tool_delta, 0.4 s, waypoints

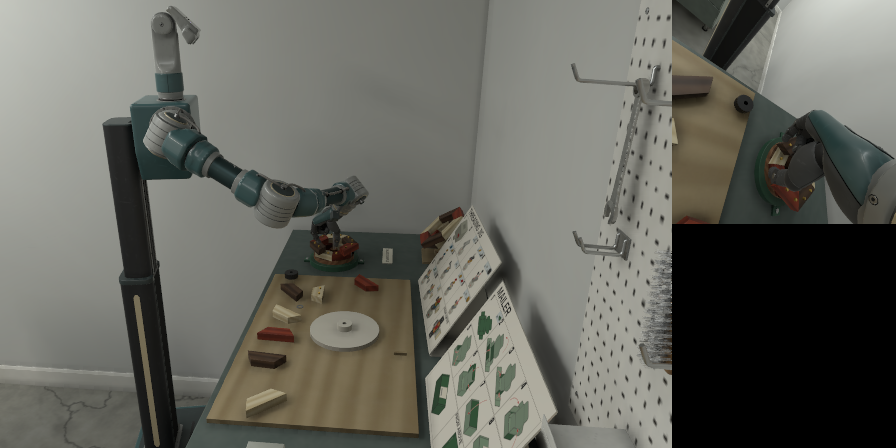R -29 662 1621, 11 96 24, -91 0 41, 29, tips 15 17 124, 15 77 125, 6 44 74, -10 40 66, -21 39 59. Base. Camera 1648, 0 35 94, 100 0 0

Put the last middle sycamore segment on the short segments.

R604483523488486462501t500500500m500500500r500500500l500500499 B500499500
